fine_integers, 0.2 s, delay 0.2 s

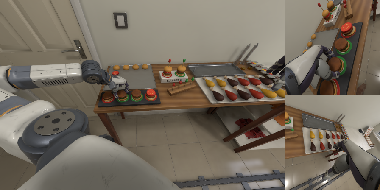R 613 -147 264, 0 0 -100, 100 0 0, 96, tips 15 -12 123, 21 106 124, 4 106 125, -13 107 122, -28 104 102. L 357 391 56, 0 0 -100, -100 6 0, 51, tips 15 -11 124, 24 -77 126, 7 -78 125, -10 -41 59, -21 -41 54. Base. Head 38 47. Camera 113 49 473, 54 42 -73, 61 -79 0
61317,-14672,26395,22207,22216,4,9600,1493,-1202,12307,2112,10564,12424,394,10632,12533,-1255,10667,12163,-2815,10435,10223,35732,39084,5574,-21480,22882,-2,5144,1504,-1115,12423,2382,-7735,12576,654,-7784,12527,-958,-4077,5932,-2134,-4082,5364,0,0,0,6580,8194

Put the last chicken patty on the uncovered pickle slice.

61318,-14669,26392,22208,22216,2,9600,1492,-1200,12307,2112,10562,12425,393,10631,12533,-1256,10666,12164,-2815,10434,10224,35925,39233,7129,-21482,22884,8,7130,1498,-222,12421,2384,-8950,12576,654,-8903,12528,-958,-4077,6132,-2101,-4003,5416,2,-2,1,6580,8194
